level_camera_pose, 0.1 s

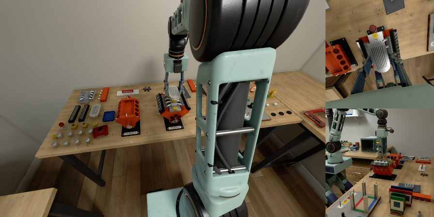R 55 389 515, 0 100 -1, 99 0 15, 55. Base. Camera 1393, 0 71 70, 100 0 0
R514597379500600499599500515055 B500500500

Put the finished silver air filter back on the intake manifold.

R514597379500600499599500515051
